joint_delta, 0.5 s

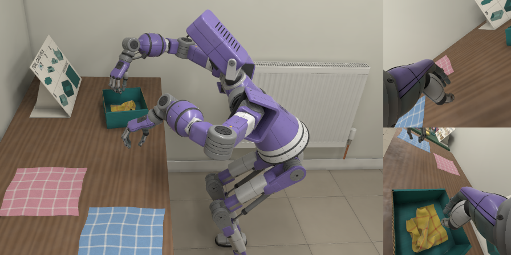R joints 132 56 -85 81 109 -68 -29, 607 -247 135, -1 -1 -100, 60 80 -2, 13, tips 15 33 124, 21 60 125, 4 61 126, -13 61 122. L joints 147 63 -103 128 59 -71 72, 533 195 132, 14 0 -99, -99 0 -14, 27, tips 15 -26 124, 21 -68 125, 4 -68 126, -13 -68 121. Torso joints 270. Base. Camera 491 1516 1051, -11 -84 -54, -99 10 6

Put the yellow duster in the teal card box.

R529496464599356553809501t500500500i500500500m500500500r500500500 L500500500500500500500499t500500500i500500500m500500500r500500500 B500500500
